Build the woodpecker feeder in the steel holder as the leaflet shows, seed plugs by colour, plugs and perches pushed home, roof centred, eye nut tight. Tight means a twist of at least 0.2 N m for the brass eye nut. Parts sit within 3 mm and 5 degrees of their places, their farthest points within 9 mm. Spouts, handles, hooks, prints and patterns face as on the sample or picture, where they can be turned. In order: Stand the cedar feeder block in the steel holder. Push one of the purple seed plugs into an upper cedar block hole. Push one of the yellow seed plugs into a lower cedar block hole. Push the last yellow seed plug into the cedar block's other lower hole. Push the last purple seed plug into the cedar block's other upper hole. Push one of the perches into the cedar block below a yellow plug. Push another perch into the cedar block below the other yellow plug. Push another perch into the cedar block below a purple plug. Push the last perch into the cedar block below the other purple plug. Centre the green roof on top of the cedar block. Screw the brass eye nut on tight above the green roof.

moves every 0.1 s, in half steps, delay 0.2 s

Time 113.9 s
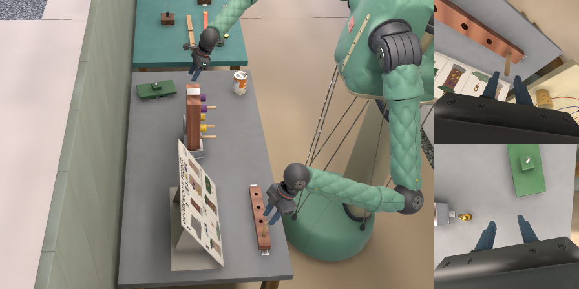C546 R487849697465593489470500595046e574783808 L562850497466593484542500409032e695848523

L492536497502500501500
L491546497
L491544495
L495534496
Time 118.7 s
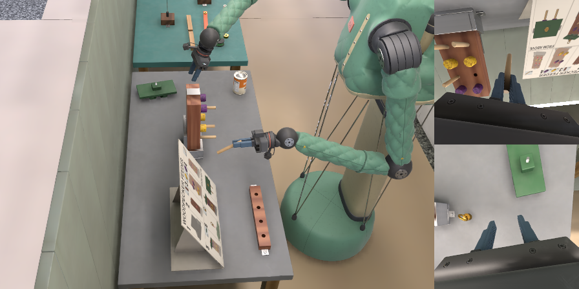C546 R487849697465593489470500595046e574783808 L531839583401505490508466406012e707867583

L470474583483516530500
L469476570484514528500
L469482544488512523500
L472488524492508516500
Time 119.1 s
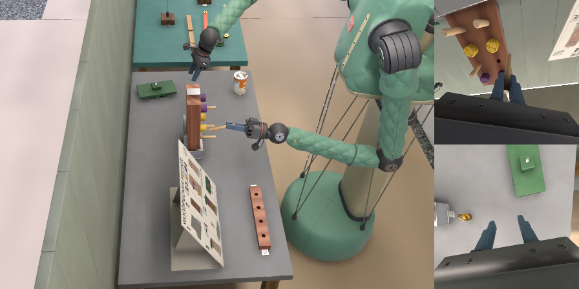C546 R487849697465593489470500595046e574783808 L524833603402481503506456411012e701869593

L485494507495504507500
hold
hold
hold
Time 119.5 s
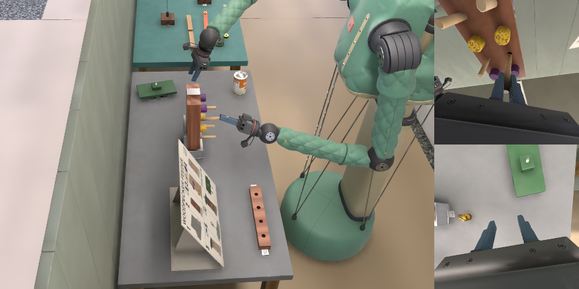C546 R487849697465593489470500595046e574783808 L518831610405469510507450413012e694871595

hold
hold
L502500494
hold
hold
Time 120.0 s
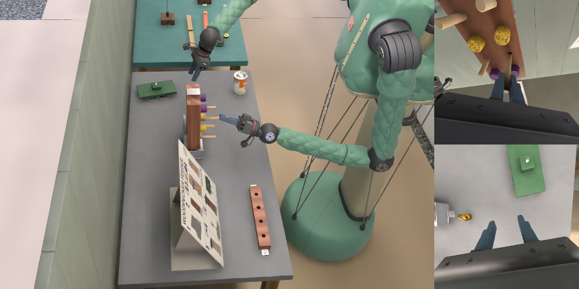C546 R487849697465593489470500595046e574783808 L518831610405470510507450414012e694871594

hold
L500498500499502502500
L496496501501502504500
L492496497501502504500
L491496497
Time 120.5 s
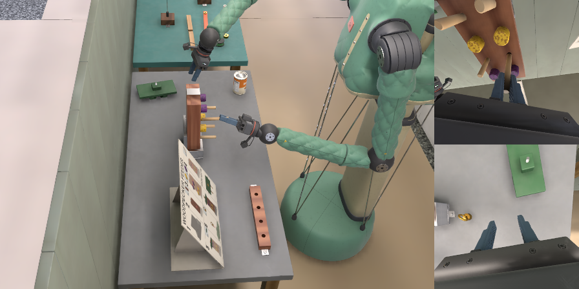C546 R487849697465593489470500595046e574783808 L518831610405469511506450414012e693871593

L488498498
L484498497
L480498497
L476498496
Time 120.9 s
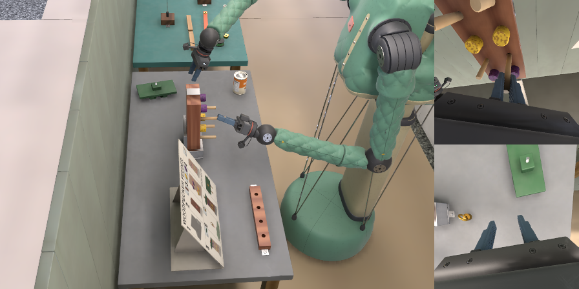C546 R487849697465593489470500595046e574783808 L516830610406468512506450414012e691871593

L476498496
L476498496
L474498495
L472498496
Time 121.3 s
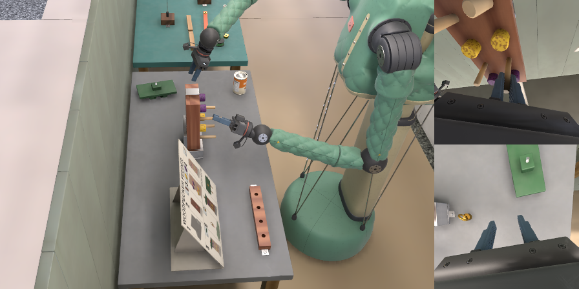C546 R487849697465593489470500595046e574783808 L511830609406468512506450414012e686872592

L468498495
L468498495
L473498497
L474498495
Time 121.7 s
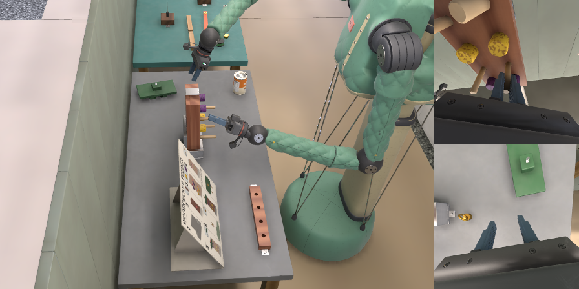C546 R487849697465593489470500595046e574783808 L506830609406467512506450414012e681872592

hold
L474498495
hold
L482498496
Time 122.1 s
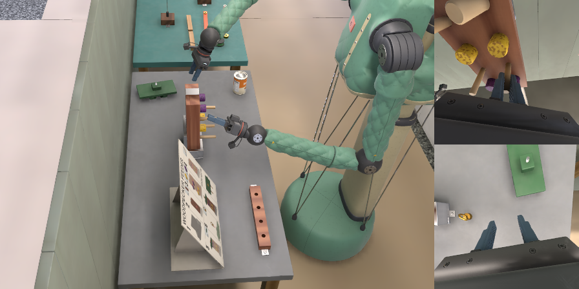C546 R487848697465593489470500595046e573783808 L506830609406467512506450414012e680872592

L497498497
L505498498500498500516
hold
hold
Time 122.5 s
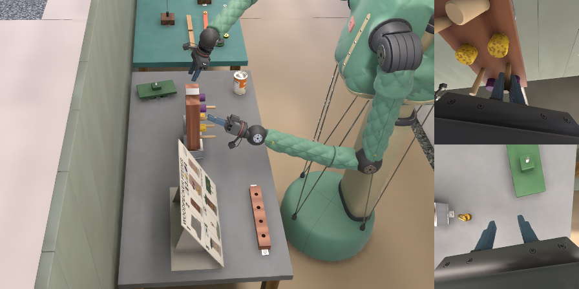C546 R486849697465593489470500595046e573783808 L506830609406467512507450414012e681872592

hold
hold
hold
hold
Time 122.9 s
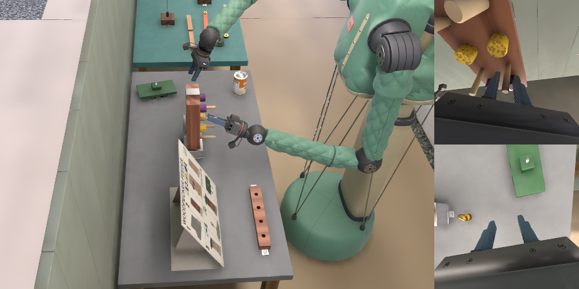C546 R487849697465593489470500595046e573783808 L506830609406467511507450414028e681872593

hold
hold
hold
hold
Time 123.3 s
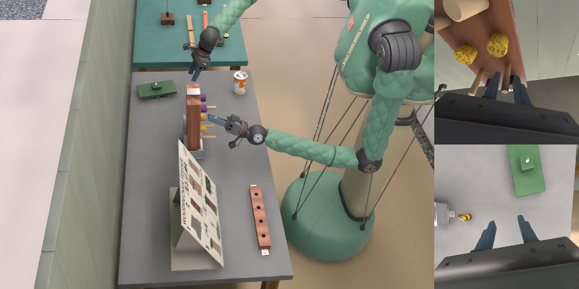C546 R487849697465593489470500595046e574783808 L506830609406467511507450414028e681872593

hold
L503498499
hold
R501498498500498500500 L509500499
R492502499505490498500 L530504498
R482506502510482495500 L550506490
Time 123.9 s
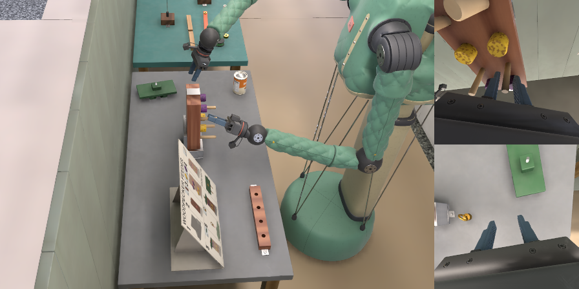C546 R487849697465593489470500595046e574783808 L506830609406467511507450414028e681872593

R474510501513474492500 L556506467
R470512502516470491500 L549506441
R466516505518468492500 L532504416
R464514504518468492515 L517500400
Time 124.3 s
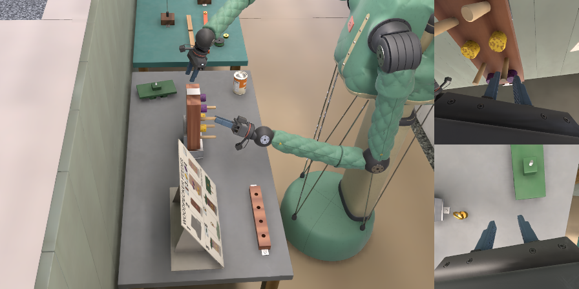C546 R483850698469595490459496591046e570782805 L515832606406467511507450414028e690871592

R464512504518468491500 L506498398
R462512506518468492500e463484461 L505498396
R460510505518468492500 L508498399
R458508504518468492500 L511500398
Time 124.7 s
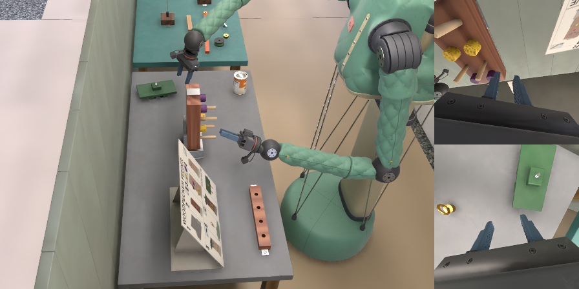C546 R475854699478597497437488577061e564780798 L519832587406467511507450414028e695869576

R460508505518468492500 L510500400
R460508505518468492500 L511500409
R457506506518468492500 L511500427
R460506505518468492500 L509500450
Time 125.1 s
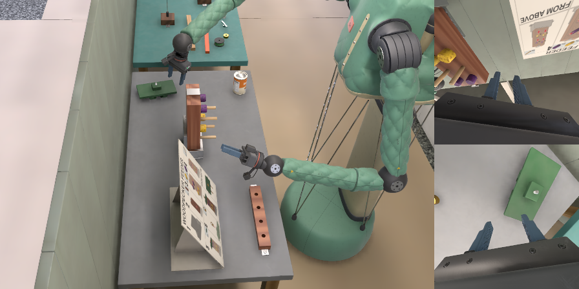C546 R466857700484599505420484558061e556777790 L520832566406467511507450414028e697865560

R462504506518468492500 L505498474
R466504507517468493500
R468506506515468493500e472486454
R468504506518468492500
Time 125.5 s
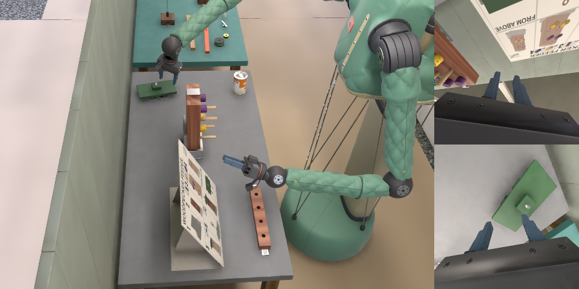C546 R457858701489598515408484535061e550775780 L522833554406467511507450414028e699862553

R473504505518468492500
R477506505518468492500
R478504507517470493500
R483504507518470492500
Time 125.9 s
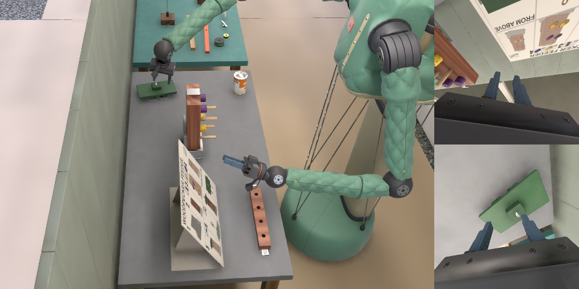C546 R450860702491597524401488509061e544772771 L522833554406467511507450414028e699862553

R487504506516468491500
R492504504515470493500
R495504507513478494500
R499502504510484495500
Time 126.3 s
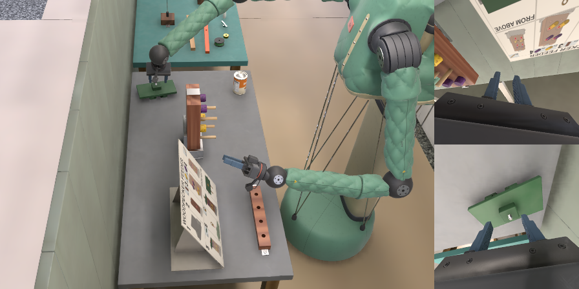C546 R445862703490593534401495485061e541770764 L522833554406467511507450414028e699862553

hold
R502498501500498500500
hold
hold
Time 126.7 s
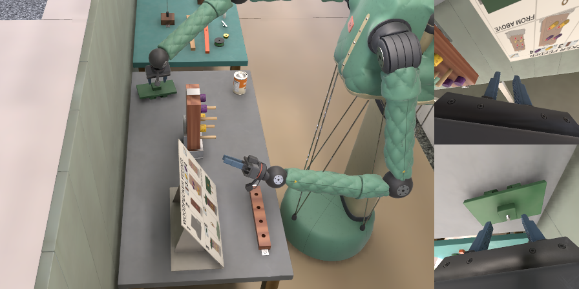C546 R445863704489591540404500473061e540770761 L522833554406467511507450414028e699862553

hold
hold
L503498503
R501498503 L502498505
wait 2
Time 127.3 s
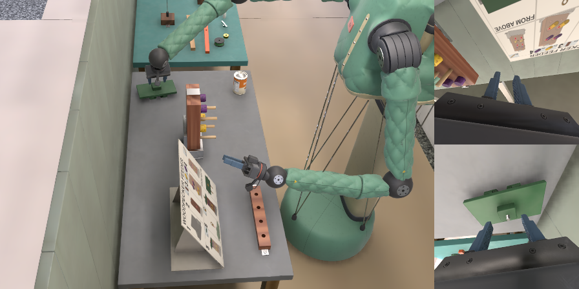C546 R445863704489591539404500472061e540770761 L522833554406467511507450414028e699862553

hold
R499522508502498501500
R495546515e500520481
R495548515502498501500
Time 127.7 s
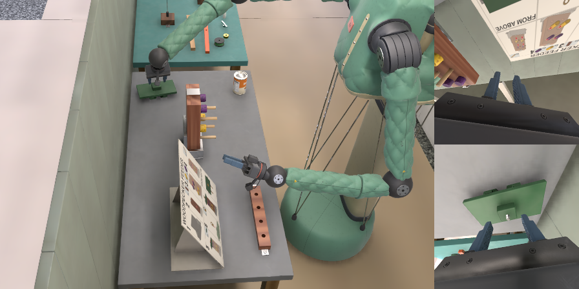C546 R444863704489591539404500472061e540770761 L522833554406467511507450414028e699862553

R496532511
R502518507
hold
hold
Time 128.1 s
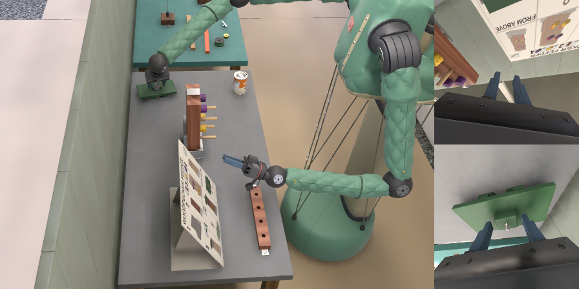C546 R443872707488591540404500471061e540774759 L522833554406467511507450414028e699862553

R502498501499500502460
R500498500499500502460
R502498501500500500460
R502498501500500500460
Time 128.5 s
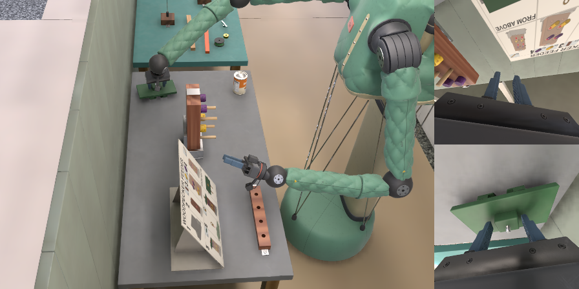C546 R443872707488591540404500471061e540774759 L522833554406467511507450414028e699862553

R502498501500500500490
R502498501500500500490
R502498501500500500490
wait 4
R505468498500496500500
R508436494500490500500
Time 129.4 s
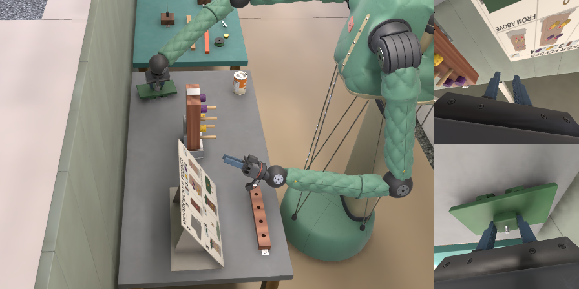C546 R443873707487591540404500471043e540774759 L522833554406467511507450414028e699862553

R517408487500484500500
R529400478499476497500e501444539
R537396468499472497500e503440539
R543398462500472500500e504446536
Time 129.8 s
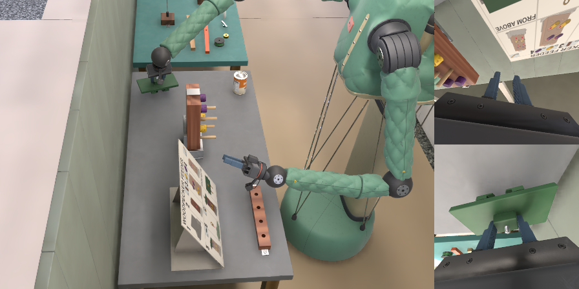C546 R446859705484591539407500462043e541769765 L522833554406467511507450414028e699862553

R546406459500472500500e504452529
R548408455500470500500e503454522
R552412450501470498500e501456515
R557414448501470498500e503458516
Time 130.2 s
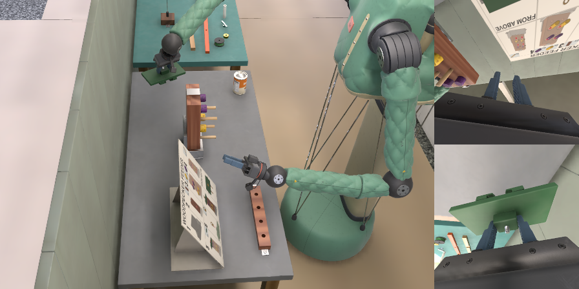C546 R454838697476591534417500444043e542756774 L522833554406467511507450414028e699862553

R557418446500470500500e502464511
R558422444500470500500e499462504
R562424439500470500500
R563428435499470497500
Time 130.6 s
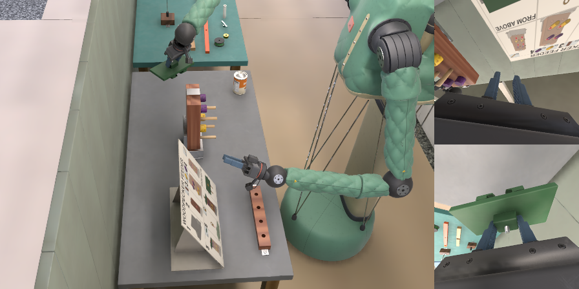C546 R466821686469591528432500426043e543747778 L522832554406467511507450414028e699862553

R562430433499470497500
R565434430500468500500
R567440426500468500500
R569446425500470500500e488470474
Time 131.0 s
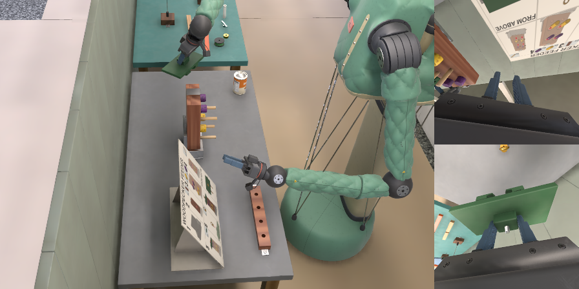C546 R479806672464591520450500413043e542739778 L522833554406467511507450414028e699863553

R567454424500470500500e485472465
R567458420500470500500e484480462
R568468416499472497500e481488453
R569476412499470497500e480488444 L502498501
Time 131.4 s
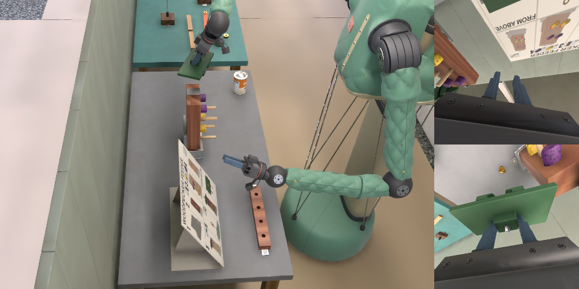C546 R493795655460591512472500404043e540733772 L522833554406467511507450414028e699862553

R566486409500472500500
R563500408500474500500
R554510407498476499500
R542522411498478499500
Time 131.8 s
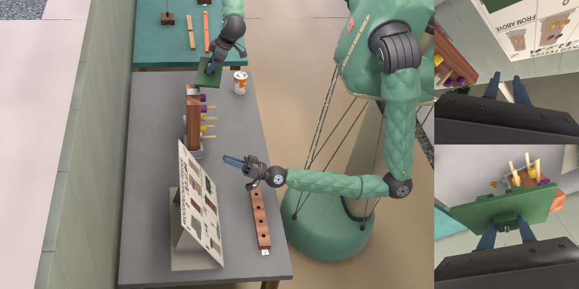C546 R507791636460591503493501400043e535730761 L522833554406467511507450414028e699863553

R515524433499486502500
R496520458499492502500
R491510484
hold
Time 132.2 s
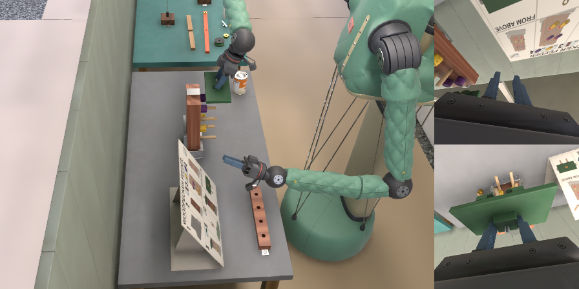C546 R513796618459591498506500400043e531733746 L522833554406467511507450414028e699863553

hold
hold
hold
hold
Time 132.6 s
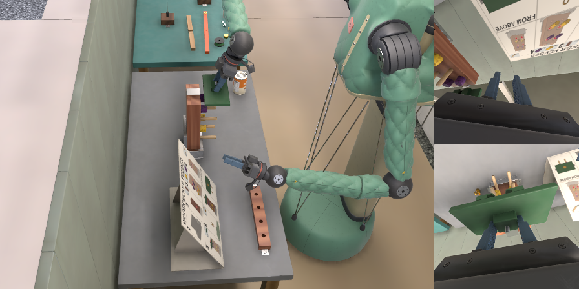C546 R512797617459591497507500400043e531734744 L522833554406467511507450414028e699863553

hold
R501498504
hold
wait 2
R499496502500498500500
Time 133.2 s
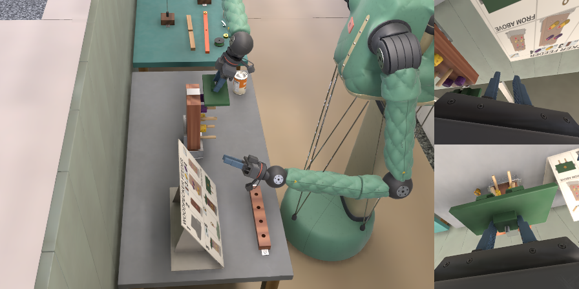C546 R512797617459591497507500400043e531734744 L522833554406467511507450414028e699863553

R495494502
R493492502
R493494502
R493496502
R493496502
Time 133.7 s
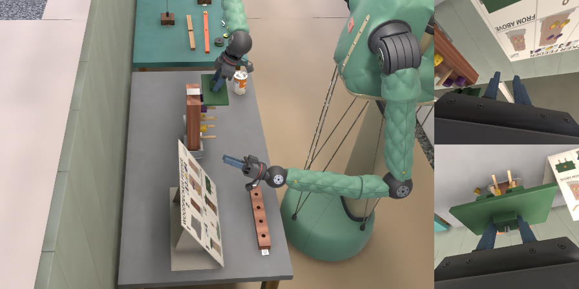C546 R511797617460591497508500400043e531734744 L522833554406467511507450414028e699863553

R493496502
R493496502
R493496502
R493498502499498502500
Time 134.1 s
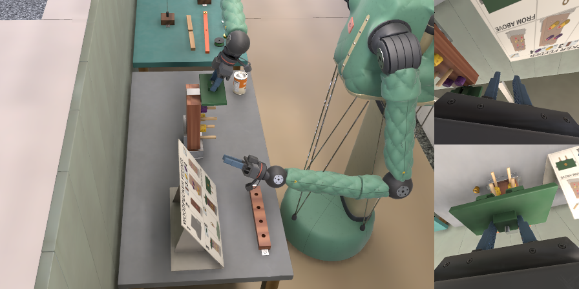C546 R509797617460591497508500400043e531734744 L522833554406467511507450414028e699863553

R495496502
R499496502
hold
hold
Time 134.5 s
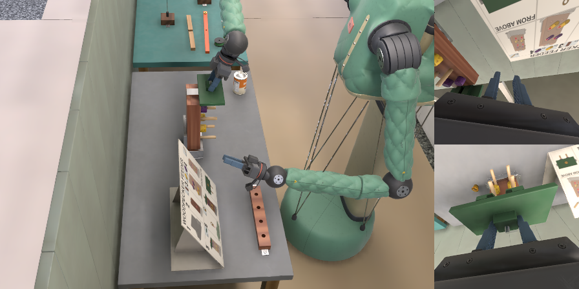C546 R507797617459591496509500400043e531734744 L522833554406467511507450414028e699863553

hold
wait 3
R487494502
R470494500
R462496499e499494491
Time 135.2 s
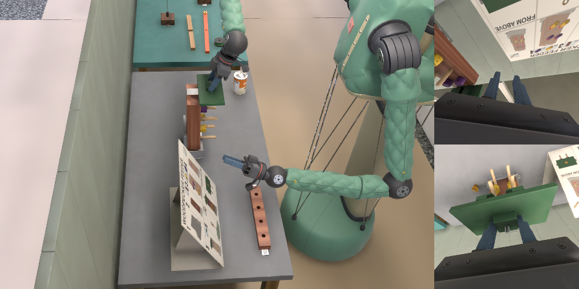C546 R507797617459591496509500400043e531734744 L522833554406467511507450414028e699863553

R462496499 Le495498507
R462496499
R462496499
R464496500
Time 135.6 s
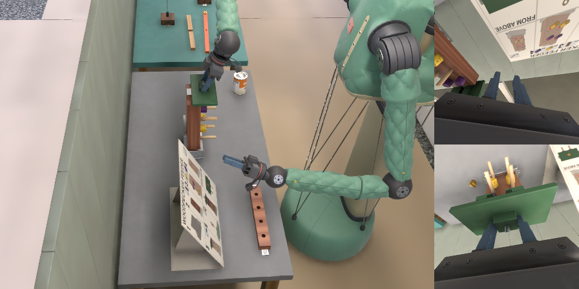C546 R499797616459591496509500400043e531733743 L522833554406467511507450414028e699863553

R468494499
R481494500
hold
R503496503
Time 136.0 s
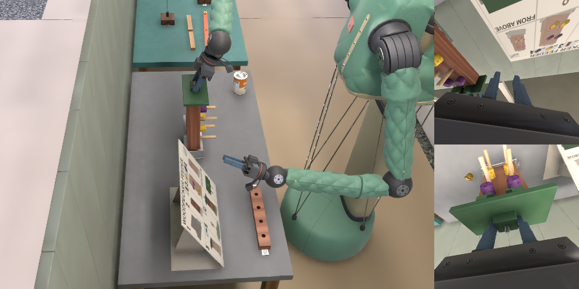C546 R491797616459591496509500400043e530733741 L522833554406467511507450414028e699863554

hold
R503496503500500500515
hold
hold
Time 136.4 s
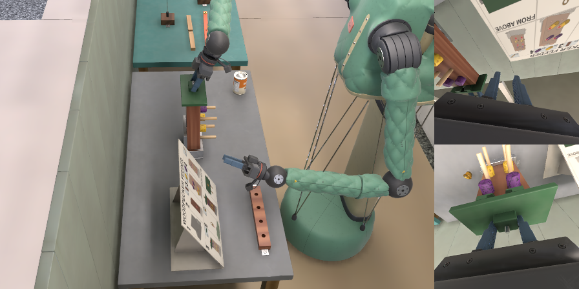C546 R490797615459591496509500400043e530733741 L522833554406467511507450414028e699863554

hold
hold
hold
hold
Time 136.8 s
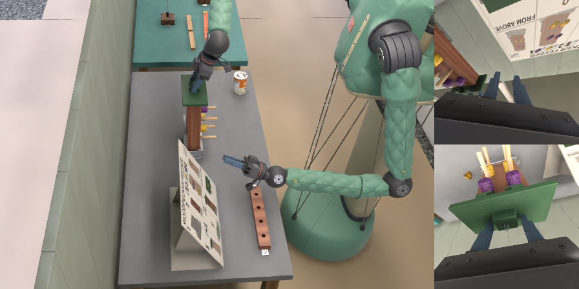C546 R490796615459591496509500400058e530733741 L522833554406467511507450414028e699863554

hold
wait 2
R508470503
R516444508500498500500
R535446534503490497500
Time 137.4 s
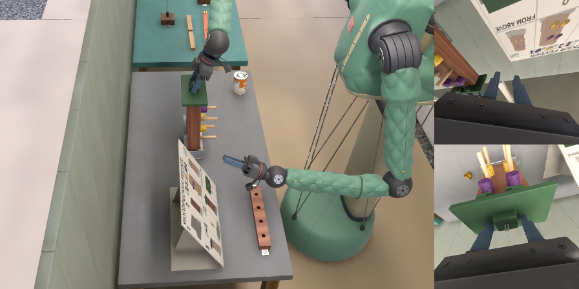C546 R490796615459591496509500400058e530733741 L522833554406467511507450414028e699863554

R548464562505482491500
R552498582506478489500
R549528590506476489471
R541552589507478487500
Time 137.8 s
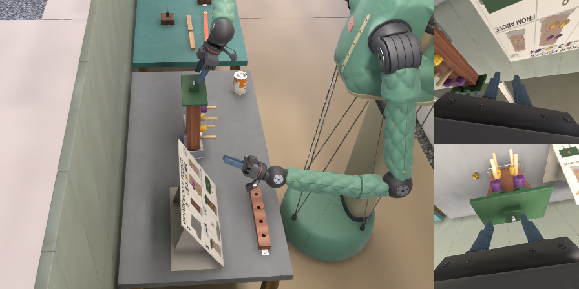C546 R496787622462592495516502401058e532728749 L522833554406467511507450414028e699863554

R534562584507478487500
R525572579506476489500
R517578572506476489500e525534560
R507588564507476487500e522534550
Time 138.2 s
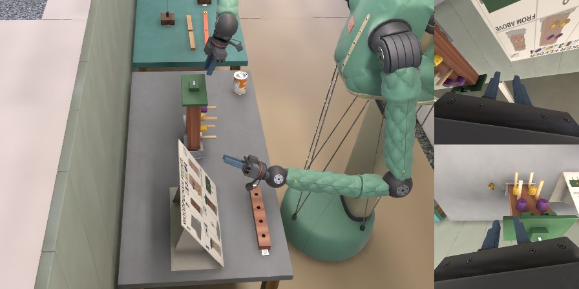C546 R505796640471595494533504406029e538733767 L522833554406467511507450414028e699863554

R498590552506476489500
R486598544506476489500
R478598531506476489500
R470596519506476489500
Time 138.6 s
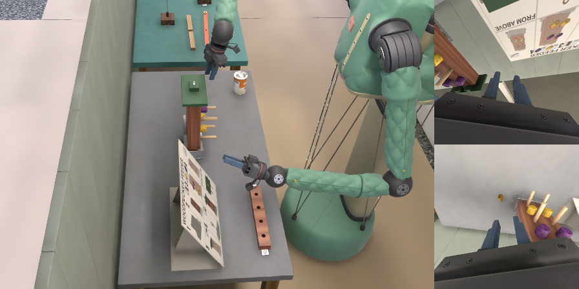C546 R506815654480598494550505413029e543741778 L522833554406467511507450414028e699862554

R467596509506478489500
R463596502506478489500e486542461
R462596495505478491500e483542452
R465594490505478491500e483542447
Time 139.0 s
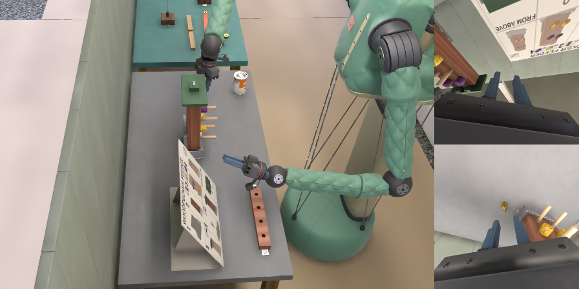C546 R500837658489599495564503424029e543751777 L522833554406467511507450414028e699862554

R472590490505478491500
R483574494505482493500
R492556497504486495500
R498526499
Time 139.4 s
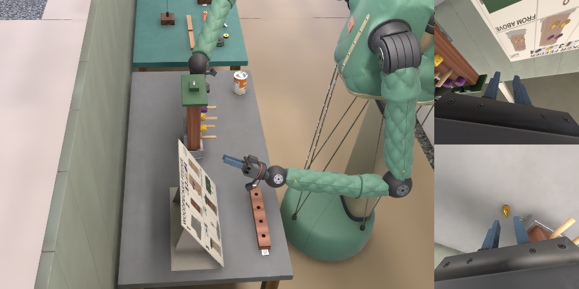C546 R492857657498600498576501435029e540760767 L522833554406467511507450414028e699863554

hold
hold
hold
hold
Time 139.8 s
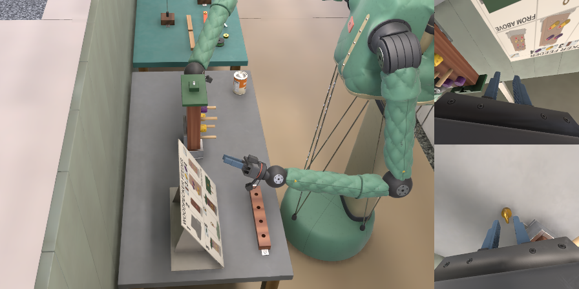C546 R491865656500600500580500440029e539764763 L522833554406467511507450414028e699863554

hold
R502498501500498500500
hold
R502498501500500500500
hold
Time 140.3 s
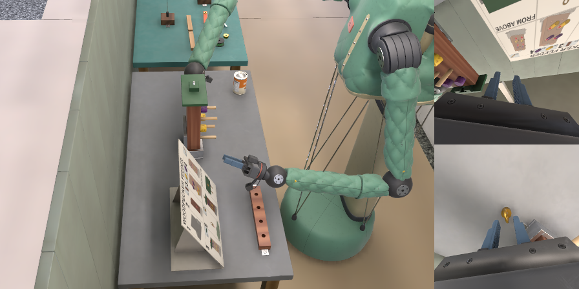C546 R491865656500600500581500441029e539764763 L522833554406467511507450414028e699863554

hold
R500516500
R500534500
R500544500500498500500
R498544499
R500532500
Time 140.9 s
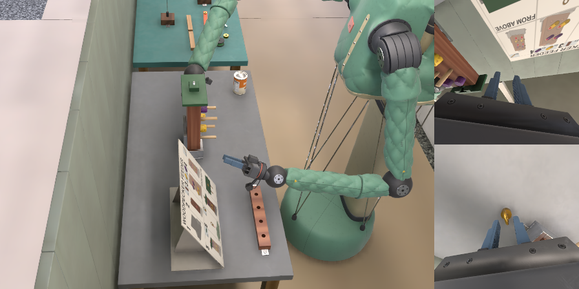C546 R491869656500600500581500441029e539766762 L522833554406467511507450414028e699863554

R501518503
R501508503e498502493
R502502501
R502498501
